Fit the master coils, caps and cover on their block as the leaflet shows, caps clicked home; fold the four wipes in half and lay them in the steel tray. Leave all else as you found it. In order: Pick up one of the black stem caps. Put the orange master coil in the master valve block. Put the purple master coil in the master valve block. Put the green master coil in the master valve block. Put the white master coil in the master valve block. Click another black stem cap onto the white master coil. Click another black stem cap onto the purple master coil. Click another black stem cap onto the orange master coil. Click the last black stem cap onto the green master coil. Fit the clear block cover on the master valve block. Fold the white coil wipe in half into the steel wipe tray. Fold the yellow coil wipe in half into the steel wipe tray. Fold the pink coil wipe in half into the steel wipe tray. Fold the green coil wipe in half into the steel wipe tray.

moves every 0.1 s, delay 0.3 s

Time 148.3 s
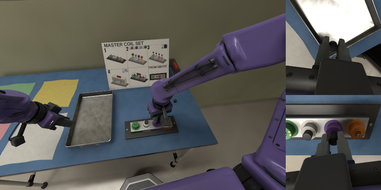C550 R524634321500600500595500532018e564513286 L427617309517595526584500446018e458508247 E488550

R500500500
R500501500
R500503500
R500505500
R500506500
R500507500
R500507500
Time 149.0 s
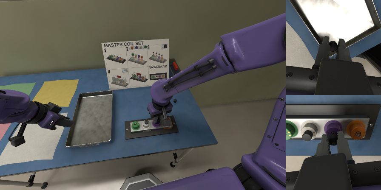C550 R524634321500600500595500532018e563513287 L427617309517595526584500446018e458508247 E488550

R500507500
R500506500
R500506500
R500505500
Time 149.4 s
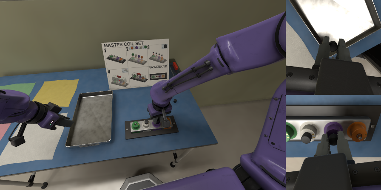C550 R524636321500600500595500532018e562514288 L427617309517595526584500446018e458508247 E488550

R500506500
hold
hold
hold
